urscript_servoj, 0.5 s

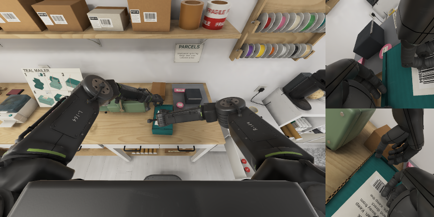R joints 66 13 -112 85 23 -66 105, 505 6 933, 4 0 -100, 100 -4 4, 20, tips 13 17 90, 14 63 91, 5 36 63, -8 33 55, -18 33 50. L joints 83 7 -145 55 26 13 72, 610 33 949, 16 -1 -99, -42 90 -7, 20, tips 13 -23 105, 17 -56 105, 3 -55 105, -11 -56 103, -23 -58 92. Torso joints 924. Base. Head 0 54. Camera 122 0 1585, 58 0 -81, 0 -100 0
servoj([1.1522, 0.2184, -1.9598, 1.4833, 0.3960, -1.1539, 1.8340]) # right
rq_move(190) # right
set_thumb([0.013, 0.017, 0.090]) # right
set_index([0.014, 0.063, 0.091]) # right
set_middle([0.005, 0.036, 0.063]) # right
set_ring([-0.008, 0.033, 0.055]) # right
set_little([-0.018, 0.033, 0.050]) # right
servoj([1.4452, 0.1205, -2.5281, 0.9551, 0.4462, 0.2235, 1.2498]) # left
rq_move(191) # left
set_thumb([0.013, -0.023, 0.105]) # left
set_index([0.017, -0.056, 0.105]) # left
set_middle([0.003, -0.055, 0.105]) # left
set_ring([-0.011, -0.056, 0.103]) # left
set_little([-0.023, -0.058, 0.092]) # left
set_torso([0.924])
set_base([0.000, 0.000, 0.0000])
set_head([0.0016, 0.9499])

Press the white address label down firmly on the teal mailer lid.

servoj([1.2534, 0.3268, -1.9338, 1.7005, 0.4290, -1.2280, 1.7960]) # right
rq_move(158) # right
set_thumb([0.012, 0.007, 0.093]) # right
set_index([0.013, 0.071, 0.094]) # right
set_middle([0.005, 0.037, 0.062]) # right
set_ring([-0.008, 0.034, 0.056]) # right
servoj([1.6260, 0.2689, -2.4829, 1.2982, 0.3155, 0.0716, 1.3791]) # left
rq_move(84) # left
set_thumb([0.013, -0.004, 0.105]) # left
set_index([0.017, -0.075, 0.105]) # left
set_middle([0.003, -0.073, 0.105]) # left
set_ring([-0.011, -0.072, 0.103]) # left
set_little([-0.023, -0.076, 0.092]) # left
set_base([0.000, 0.000, 0.0002])
